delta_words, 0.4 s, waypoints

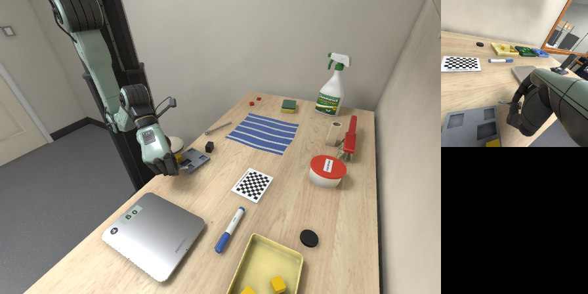R -166 451 470, 27 96 2, 21 -4 -98, 0, tips 23 42 128, 25 64 131, 8 53 77, -14 51 68. Camera 491, -3 61 79, 100 5 0

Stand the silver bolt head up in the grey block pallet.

R right 8 up 28 away 7 tipnear 7 ccw 2 tipleft 15t502511495i502490494m500502499r500500500
